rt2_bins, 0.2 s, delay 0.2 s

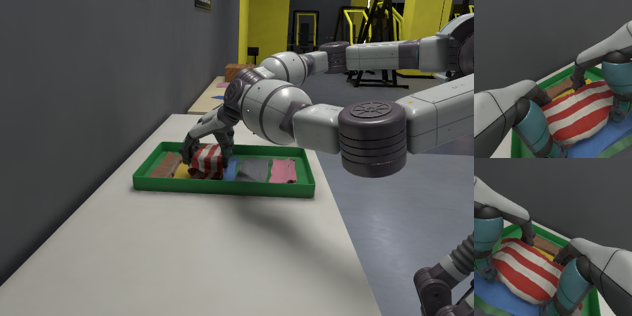R 858 -149 59, -1 20 -98, 100 8 0, 80, tips 21 4 153, 30 106 155, 6 104 155. L 858 -30 61, -2 -19 -98, -99 11 -1, 80, tips 22 -5 154, 29 -106 155, 6 -105 154. Base. Camera 681 1133 465, 7 -95 -32, -100 -8 2

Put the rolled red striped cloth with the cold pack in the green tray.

0 119 128 124 128 128 128 114 128 128 128 128 128 128 128 128 128 119 128 125 128 128 128 115 128 128 128 128 128 128 128 128 128 128 128 128
